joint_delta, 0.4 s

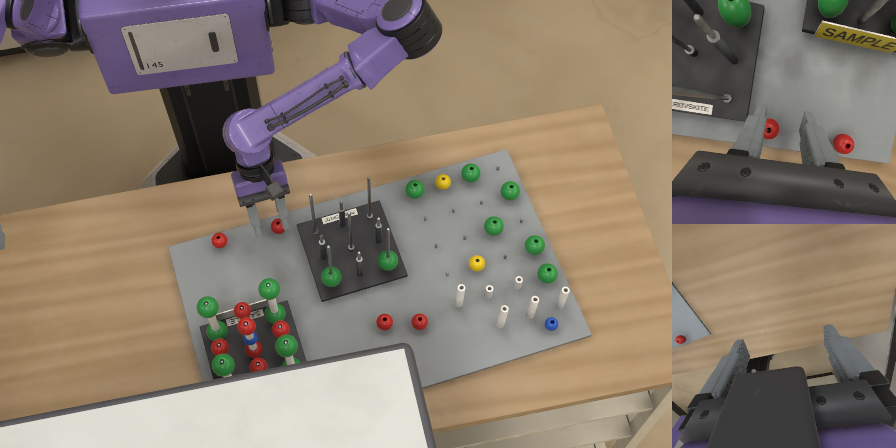R joints 155 -3 -23 77 42 -98 8, 528 -364 1089, 0 0 -100, 0 -100 0, 94. L joints 125 38 55 130 56 79 78, 448 123 869, 42 7 -91, 17 -99 0, 41. Torso joints 649. Base. Camera 1349 202 2542, -47 2 -88, 13 99 -4

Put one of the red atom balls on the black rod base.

R501499500501500501499500 L505520483549473505529500 B500500500
